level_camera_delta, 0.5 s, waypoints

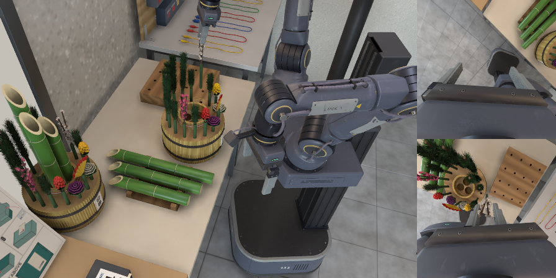R 0 729 1149, -17 99 -3, -19 -1 98, 28. L 141 709 541, -3 100 -1, -31 0 95, 110. Base. Camera 1142, 2 74 67, 100 -3 0

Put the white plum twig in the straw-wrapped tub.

R503493466500496500497 L500500500 B500500500
